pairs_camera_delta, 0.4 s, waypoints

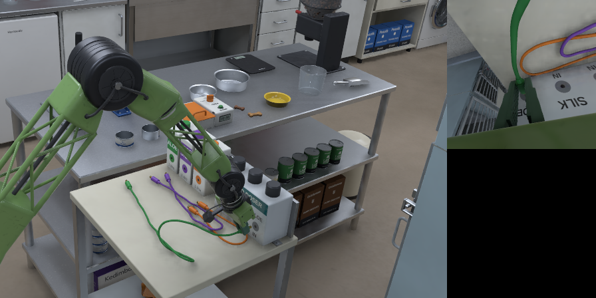R 59 238 1633, 24 69 68, -61 -44 66, 14. Base. Camera 1053, 9 -87 -49

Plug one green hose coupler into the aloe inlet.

position x=+4 y=+4 z=+6 rotation rx=+0.1 ry=+0.2 rz=+0.0 grip=-13 | base forward=+0 left=+0 turn_left=+0.0
